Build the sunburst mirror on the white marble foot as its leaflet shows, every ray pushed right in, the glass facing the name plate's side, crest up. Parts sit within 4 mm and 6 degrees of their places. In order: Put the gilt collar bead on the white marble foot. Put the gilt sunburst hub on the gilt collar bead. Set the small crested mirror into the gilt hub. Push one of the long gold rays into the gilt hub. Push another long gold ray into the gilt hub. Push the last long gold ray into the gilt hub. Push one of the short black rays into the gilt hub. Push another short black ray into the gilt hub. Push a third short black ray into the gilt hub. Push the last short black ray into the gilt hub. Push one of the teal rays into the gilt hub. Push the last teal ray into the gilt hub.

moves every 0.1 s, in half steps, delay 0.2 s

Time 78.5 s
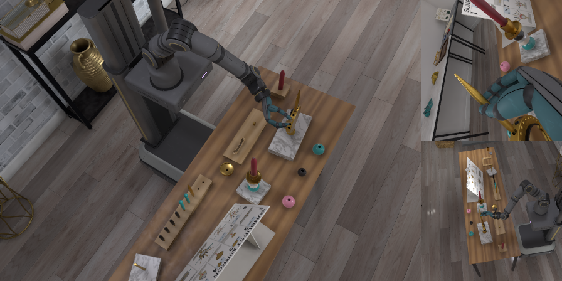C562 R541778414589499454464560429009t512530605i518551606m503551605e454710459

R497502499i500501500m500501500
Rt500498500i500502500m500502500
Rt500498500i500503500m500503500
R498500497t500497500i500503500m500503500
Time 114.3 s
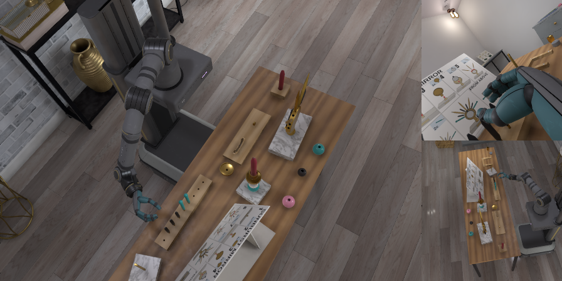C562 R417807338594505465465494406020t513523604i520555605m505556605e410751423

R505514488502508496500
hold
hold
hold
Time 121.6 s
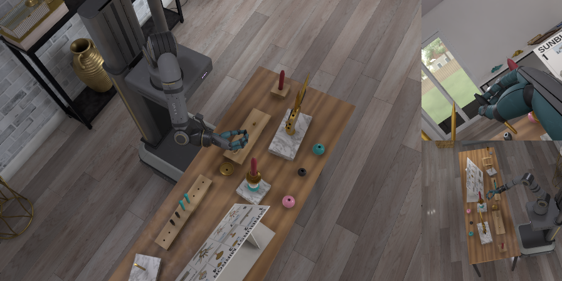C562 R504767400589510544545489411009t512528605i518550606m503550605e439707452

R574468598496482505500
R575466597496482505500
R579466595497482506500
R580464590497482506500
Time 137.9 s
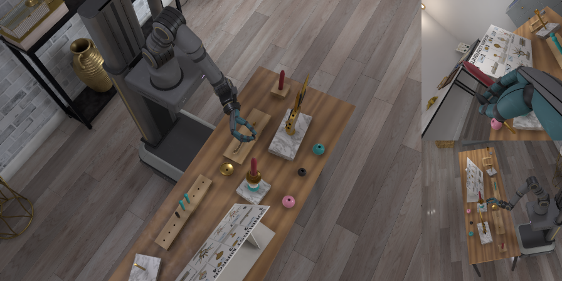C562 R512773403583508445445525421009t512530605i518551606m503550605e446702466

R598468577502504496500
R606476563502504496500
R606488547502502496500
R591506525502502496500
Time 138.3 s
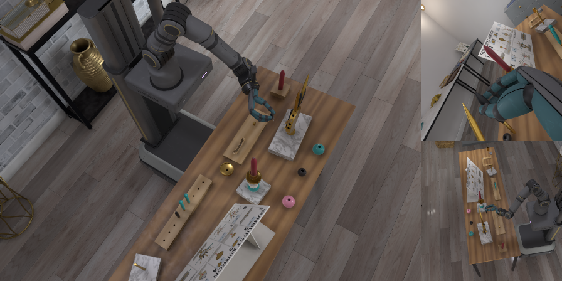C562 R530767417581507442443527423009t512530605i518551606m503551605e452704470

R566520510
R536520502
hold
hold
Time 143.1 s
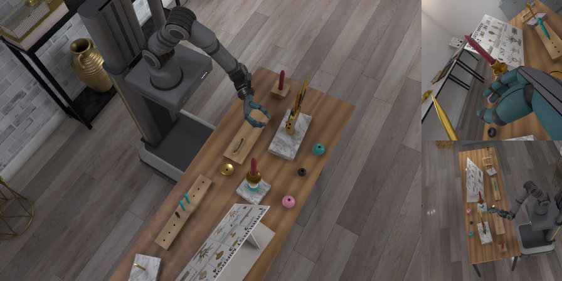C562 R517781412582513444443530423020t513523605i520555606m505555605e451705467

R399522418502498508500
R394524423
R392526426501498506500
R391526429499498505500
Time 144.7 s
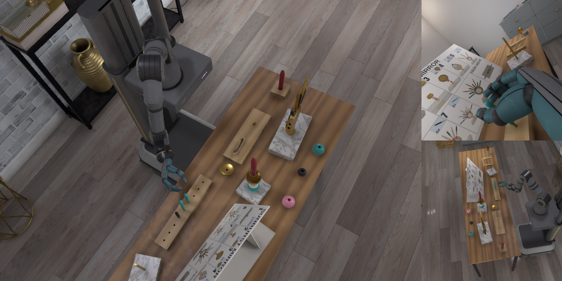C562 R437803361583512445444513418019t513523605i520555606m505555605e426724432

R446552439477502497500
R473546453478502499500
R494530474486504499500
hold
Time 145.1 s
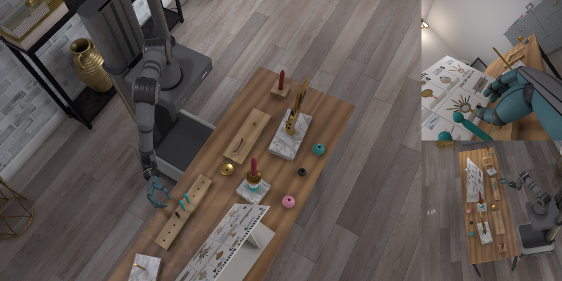C562 R426813350583502444444502417019t513523605i520555606m505555605e419742424

hold
hold
hold
hold
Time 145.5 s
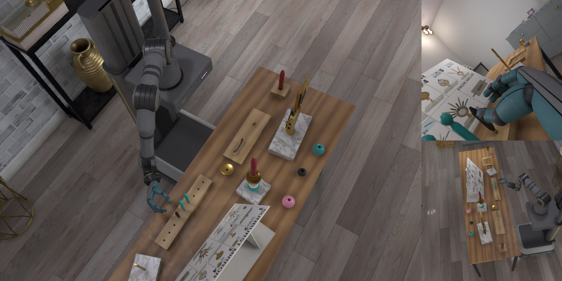C562 R425814348582501442442500418019t513523605i520555606m505555605e419745423

R504498500
hold
R503500501
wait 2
R515512486
R531524475
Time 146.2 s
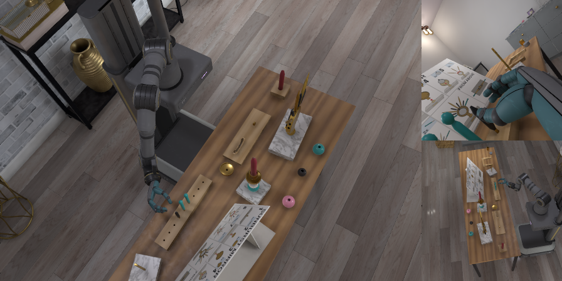C562 R426814348582501442442500418019t513523605i520555606m505555605e419745423

R540528470
R536520474
R527510482
R518504487500500500500
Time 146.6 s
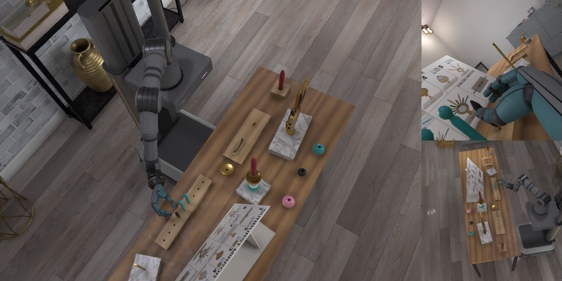C562 R431818344582500442442500418019t513523605i520555606m505555605e421750422

hold
hold
hold
hold
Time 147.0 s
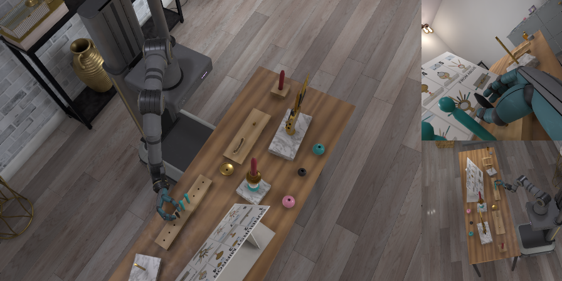C562 R434819342582500442442500418018t513524605i519555606m505554605e421751422

hold
Rt499502500i499499500m499498500
hold
Rt499502500
Rt500503500i500498500m499498500
Rm499498500
Rt500503500m499498500
Rt501503500i500498500m500497499
Rt501503500m500497499
Rt501504500m500497499
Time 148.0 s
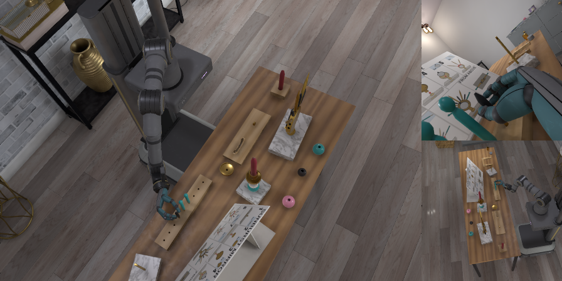C562 R434819342582500442442500418012t512528605i519553606m503552605e421751422

Rt500505499i499498500m500497499
Rt500505499
Rt499505499i499497499
Rt499505499i500497499
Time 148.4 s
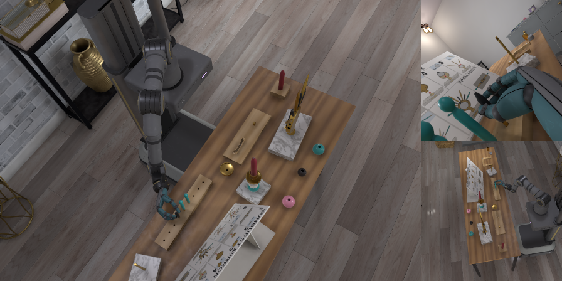C562 R434819342582500442442500418009t513529605i518551606m503551605e421751422

hold
R503496501
R503490501
R500480500
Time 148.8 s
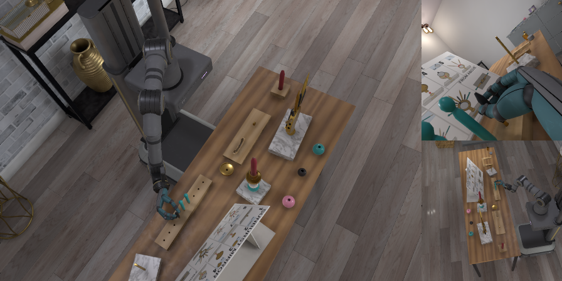C562 R434819342582500442442500418009t512529605i518551606m503550605e421751422

R500472500
R500462500
R503458501
R502470499
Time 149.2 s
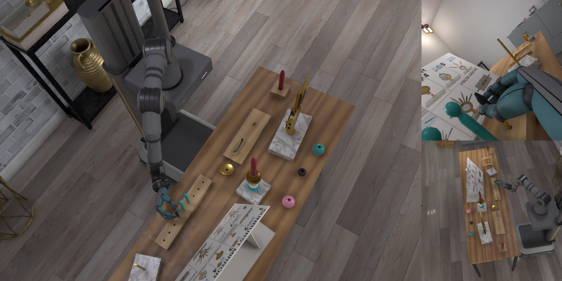C562 R434816342582501442442500418009t512529605i518551606m503551605e422747423

R500486500
R500496500
hold
hold
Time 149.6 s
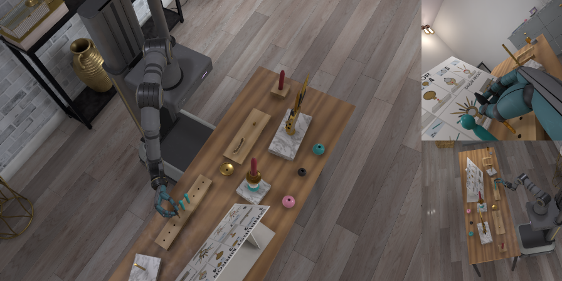C562 R434811342582501442442500418009t512529605i518551606m503551605e422743424

R503462498502498499500
R506424494503496498500
R519394489507492496500
R535390489513490495500
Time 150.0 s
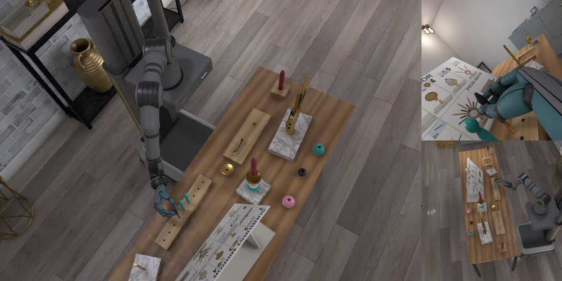C562 R434805342582500443443501418009t512529605i518551606m503551605e422738425

R564406499519488493500
R588430516523488491500
R605462536524490490500
R607484553524490490500
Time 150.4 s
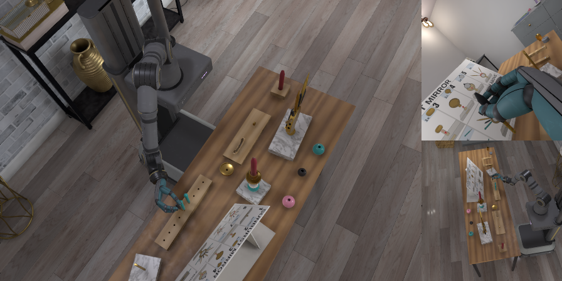C562 R445787342586502449449513415009t512529605i518551606m503551605e425722433

R606498566524492490500
R602504572522494490500
R599508579522496490500e536470537
R596508581519496489500
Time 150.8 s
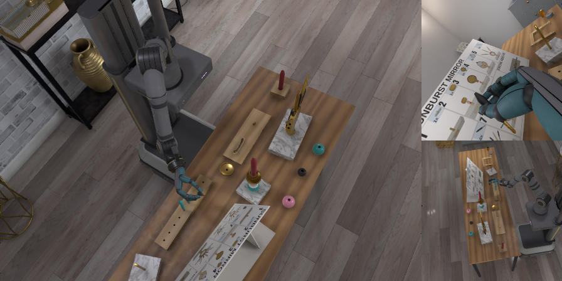C562 R464786353589504454455529416009t512529605i518551606m503551605e430714440

R595506583520496491500
R593504584519496489500
R592502585519498489500
R592500585519498489500
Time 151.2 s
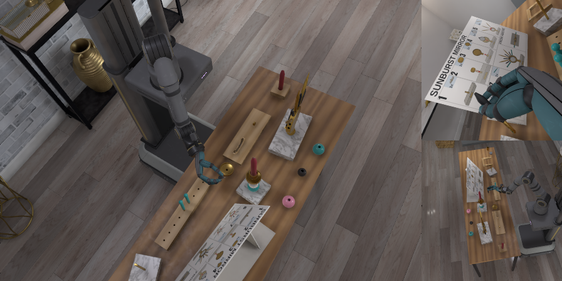C562 R480787366590504456458541419009t512529605i518551606m503551605e435710445

R593496584519498489500
R593492584521498488500
R597486582521498488500
R598484580522498487500
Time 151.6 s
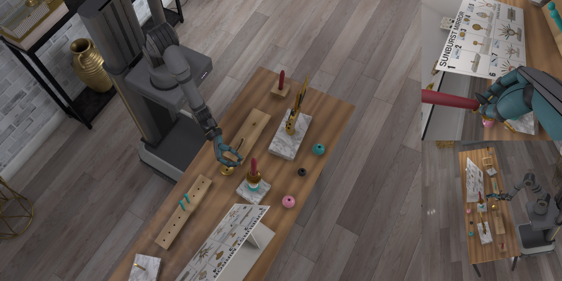C562 R499786384590502457463555425009t512529605i518551606m503551605e441706454

R601478573523500484500
R605474564525500483500
R608478550525500483500
R604488539525500483500
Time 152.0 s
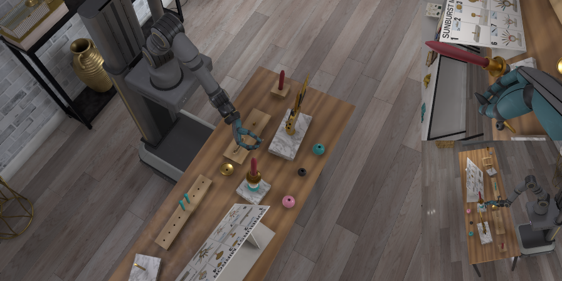C562 R518783398590499457469569434009t512529605i518551606m503551605e445704460

R587502530520500486500
R563512524513500490500
R533512513507500496500
R514506504
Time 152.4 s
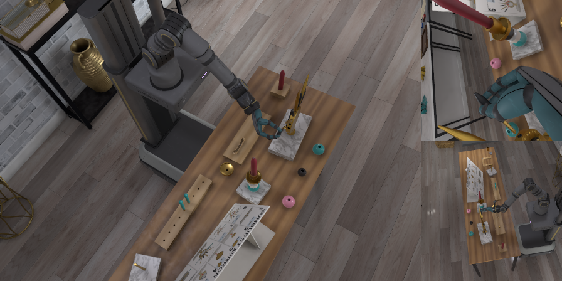C562 R534782405590497457476579444009t512529605i518551606m503551605e450707460

hold
R499500498
hold
hold
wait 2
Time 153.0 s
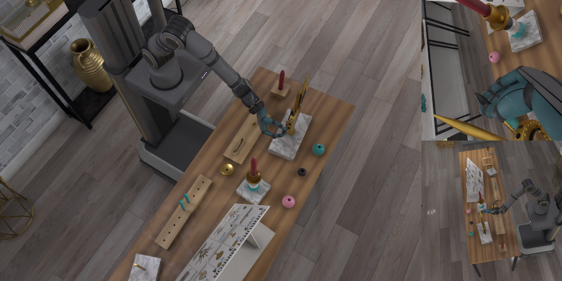C562 R536783405590497457476580445009t512529605i518551606m503551605e452708460

R496498498
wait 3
R505504501502500499500
R507508505503500498500
R509510507
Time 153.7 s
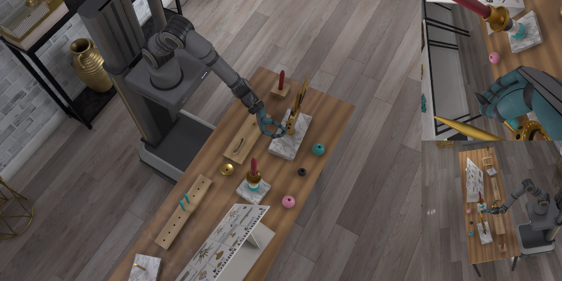C562 R536783405590497457476580445009t512529605i518551606m503551605e451708460

R506508506
R505506509
R505508509
R505510513
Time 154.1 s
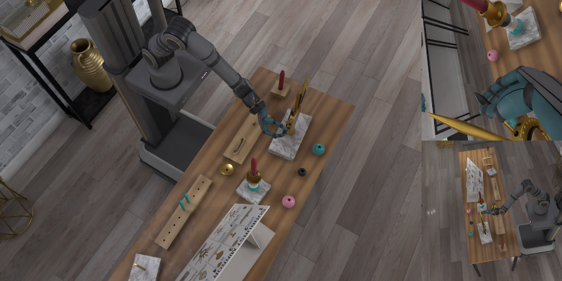C562 R537785406590497457477581446009t512529605i518551606m503551605e453709460

R506512515
R508514518
R510514517
R509512516
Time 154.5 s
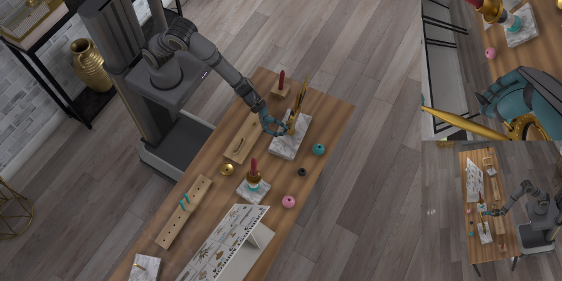C562 R539787409590497457477581446009t512529605i518551606m503551605e454710460

R507510512
R504506507
hold
hold
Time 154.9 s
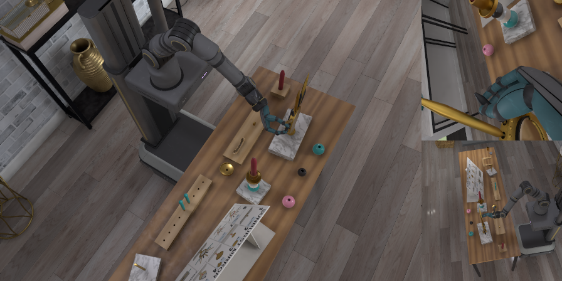C562 R540789412590497457477581446009t512529605i518551606m503550605e456711460

hold
hold
R498500501
Rt500502500i500499500m500499500
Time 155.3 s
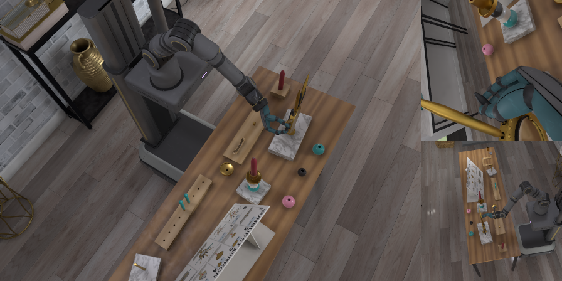C562 R540789412590497457477581446009t512529605i518551606m503550605e456711460

R497502499t500499500i500501500m500501500
Rt500499500i500502500m500502500
Rt500498500i500502500m500502500
R499500498t500497500i500503500m500503500
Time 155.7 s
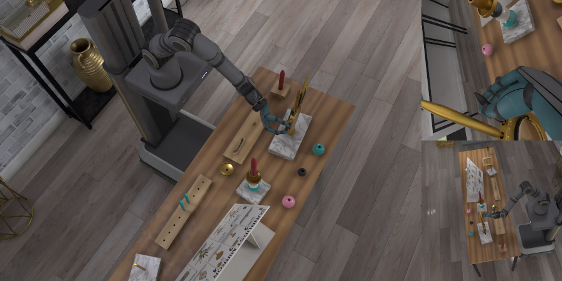C562 R540790412590497457477581446011t512528605i518552606m503551605e456711459

R492500502t500494500i500504500m500505500
R484500505t500495499i501502500m501503500
R472500512t500497499m502501500
R461500513t500500499
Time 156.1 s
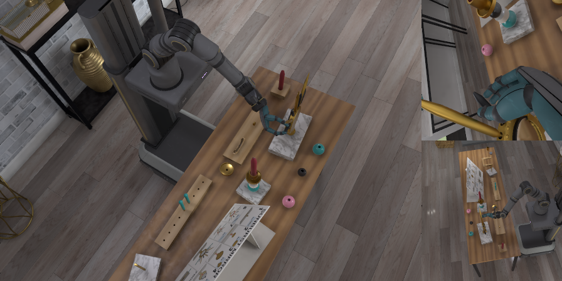C562 R538790412590497457477581446020t512523605i519555606m503556605e456711460

R439502506497498506500
R421504491493496511500
R408506461490494515500
R405508440487492517500
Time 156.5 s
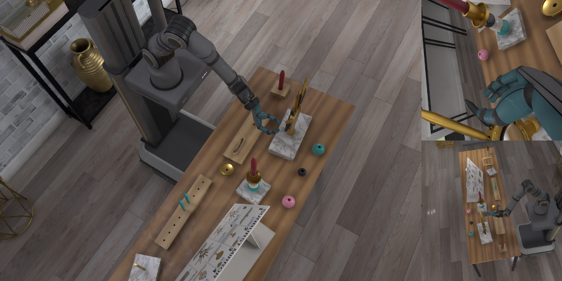C562 R528790414591499458475579444020t512523604i519555606m505555605e451707461

R404510424488492519500
R404510419485492518500
R404510419483494519500
R402510423481492518500
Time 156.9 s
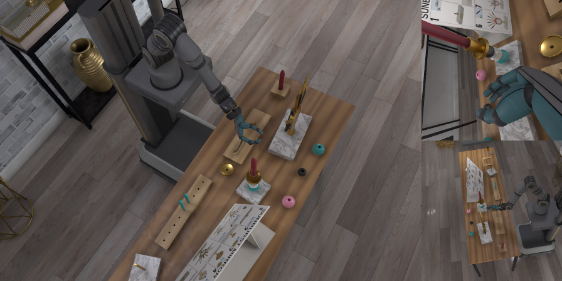C562 R511792401593506463470571436019t512523604i519555606m505555605e443705458

R399512430480492517500
R394512437479492515500
R390512444476494514500
R389512449476494514500
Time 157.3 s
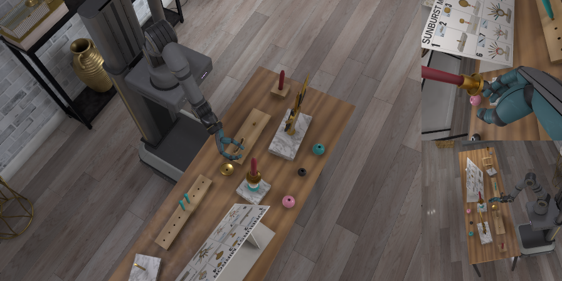C562 R492794388593512466466558426019t512523604i519555606m505555605e437706452

R387514453475494512500
R385514454474496511500e471526462
R386514456473498509500e470532457
R388516455474498506500e468538454
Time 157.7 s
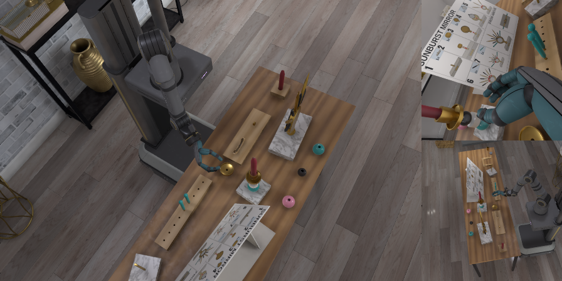C562 R471797379593514467465543417019t512523604i519555606m505555605e430709446

R388516452473498505500
R390520451473500505500
R393522447472502503500
R395526443472504503500
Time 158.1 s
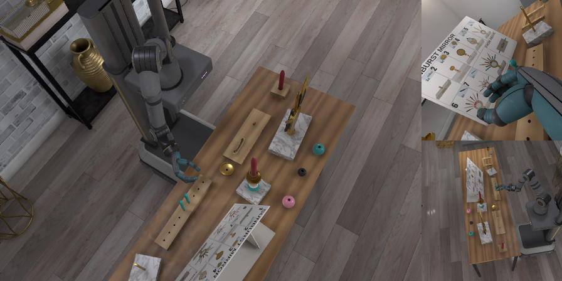C562 R450800371593512466464526410019t512523604i519555606m505555605e424717437

R405532437469504502500
R421538437468506500500
R452542445472506500500
R480540458477508500500
